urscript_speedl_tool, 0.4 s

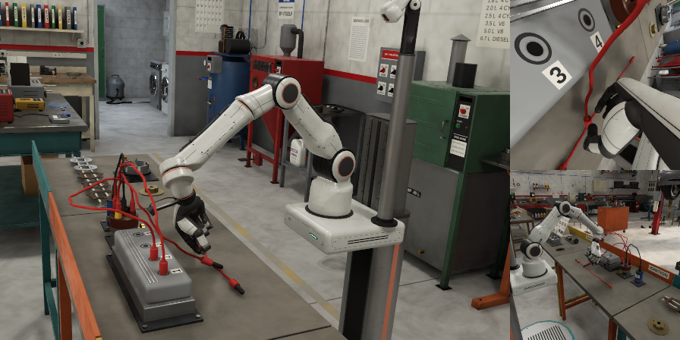R -114 690 1503, 56 81 -15, -34 40 85, 16, tips 24 40 155, 25 93 156, 9 61 105, -14 57 94, -30 55 85. Base. Camera 1622, 2 26 96, 100 -6 0

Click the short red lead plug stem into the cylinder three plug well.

speedl(in_tool([0.000, 0.006, 0.000, 0.00, 0.00, 0.00]), a=5)
rq_move(224)
set_thumb([0.000, 0.000, 0.000])
set_index([0.000, 0.000, 0.000])
set_middle([0.000, 0.000, 0.000])
set_ring([0.000, 0.000, 0.000])
set_little([0.000, 0.000, 0.000])
set_base([0.000, 0.000, 0.000])
